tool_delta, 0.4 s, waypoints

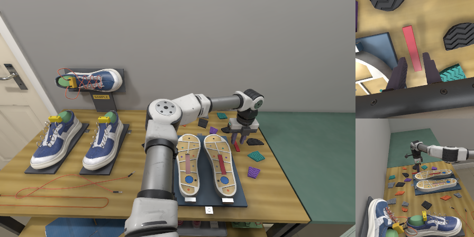R 275 536 510, 0 100 0, 100 0 2, 30. Base. Camera 1368, 0 62 78, 100 0 0

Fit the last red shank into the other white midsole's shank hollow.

R502500516500500500500 B500500500
